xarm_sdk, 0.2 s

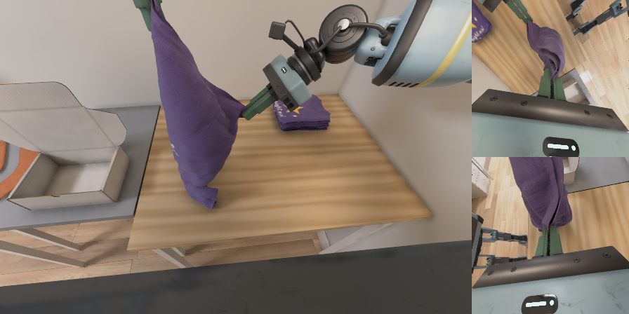R 493 -63 290, -8 75 -66, 100 10 -1, 2. L 505 84 460, -10 -14 -99, -69 73 -3, 3. Base. Head -5 52. Camera 167 -7 550, 61 -5 -79, -9 -100 0
right.set_servo_cartesian([492.8, -63.0, 289.8, -179.0, -48.9, 94.9])
right.set_gripper_position(18)
left.set_servo_cartesian([504.9, 83.9, 460.0, -178.4, -9.6, -136.8])
left.set_gripper_position(20)
base.move(0.0, 0.0, 0.0)
head.move(-5.0, 52.0)

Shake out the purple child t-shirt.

right.set_servo_cartesian([495.2, -78.7, 310.4, -179.5, -44.3, 94.4])
right.set_gripper_position(3)
left.set_servo_cartesian([505.0, 87.0, 457.8, -178.3, -10.1, -131.3])
left.set_gripper_position(0)
base.move(-0.2, 0.1, 0.0)
